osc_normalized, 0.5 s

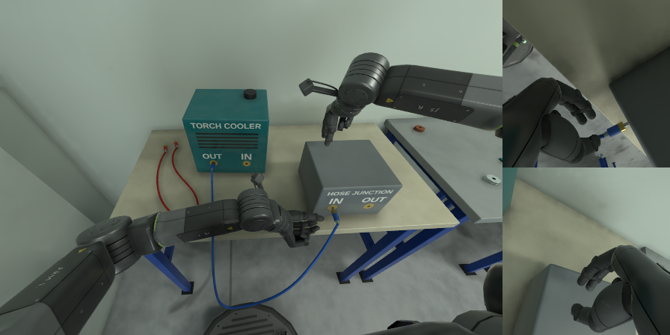R 500 -307 201, -9 0 -100, 92 -39 -9, 25, tips 15 26 125, 23 67 126, 6 67 126, -10 40 66, -21 40 59. L 308 -231 66, -1 -99 -15, -2 -15 99, 21, tips 15 -29 125, 24 -65 125, 6 -65 125, -10 -40 66, -21 -39 60. Base. Head -9 46. Camera 80 -15 561, 68 -10 -73, -15 -99 0

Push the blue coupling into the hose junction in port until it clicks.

[-0.007, -0.023, -0.106, -0.013, 0.001, -0.024, 0.47, 0.000, 0.000, 0.000, 0.000, 0.000, 0.000, 0.000, 0.000, 0.000, 0.000, 0.000, 0.000, 0.000, 0.000, 0.000, -0.018, -0.129, -0.030, -0.066, 0.017, -0.004, 0.56, 0.000, 0.000, 0.000, 0.000, 0.000, 0.000, 0.000, 0.000, 0.000, 0.000, 0.000, 0.000, 0.000, 0.000, 0.000, 0.000, 0.000, 0.000, 0.000, 0.000]
